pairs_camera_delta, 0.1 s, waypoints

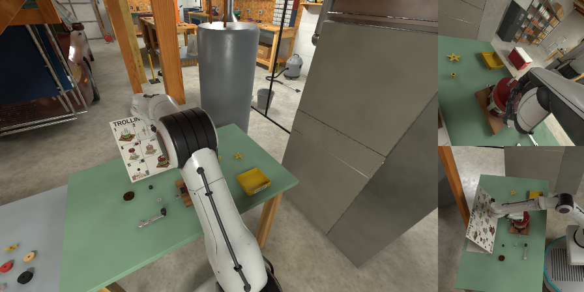R -144 79 824, 2 77 64, 87 30 -39, 1, tips 25 50 155, 26 82 158, 10 63 92, -14 60 82, -31 58 74. Base. Camera 722, 0 -77 -63

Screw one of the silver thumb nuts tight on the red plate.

position x=-1 y=+1 z=+1 rotation rx=-0.1 ry=+29.8 rz=+26.2 grip=-1 thumb thumb_x=+1 thumb_y=+12 thumb_z=-6 index index_x=+2 index_y=-11 index_z=-6 middle middle_x=+0 middle_y=+0 middle_z=-1 ring ring_x=+0 ring_y=+1 ring_z=-2 little little_x=+0 little_y=+0 little_z=-1 | base forward=+0 left=+0 turn_left=+0.0
